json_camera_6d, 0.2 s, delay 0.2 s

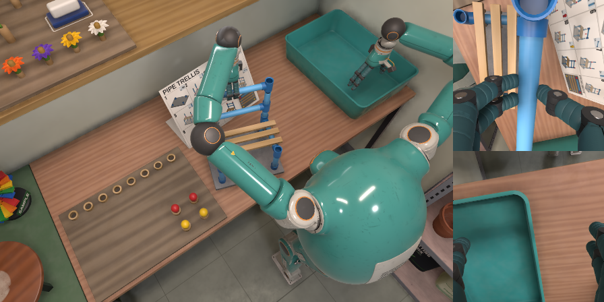R 552 -287 1276, 2 48 88, -88 42 -21, 126, tips 0 -75 146, 12 74 147, -12 74 147. L 12 -208 1143, 2 49 87, -26 -84 47, 15, tips 0 16 144, 12 -17 146, -12 -17 145. Base. Camera 2093, -3 -48 -88
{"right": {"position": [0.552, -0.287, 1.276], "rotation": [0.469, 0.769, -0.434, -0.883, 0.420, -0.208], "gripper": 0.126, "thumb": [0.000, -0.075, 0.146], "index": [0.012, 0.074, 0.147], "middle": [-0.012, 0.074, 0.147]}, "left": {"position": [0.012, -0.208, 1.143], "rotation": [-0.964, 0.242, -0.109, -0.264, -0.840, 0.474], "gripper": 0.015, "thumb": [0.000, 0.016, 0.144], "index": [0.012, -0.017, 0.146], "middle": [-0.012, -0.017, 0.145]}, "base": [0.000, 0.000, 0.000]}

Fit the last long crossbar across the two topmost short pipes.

{"right": {"position": [0.552, -0.287, 1.276], "rotation": [0.469, 0.769, -0.434, -0.883, 0.420, -0.208], "gripper": 0.126, "thumb": [0.000, -0.075, 0.146], "index": [0.012, 0.074, 0.147], "middle": [-0.012, 0.074, 0.147]}, "left": {"position": [0.012, -0.197, 1.159], "rotation": [-0.964, 0.248, -0.098, -0.264, -0.826, 0.498], "gripper": 0.000, "thumb": [0.000, -0.010, 0.130], "index": [0.012, 0.006, 0.136], "middle": [-0.012, 0.004, 0.137]}, "base": [0.000, 0.000, 0.000]}
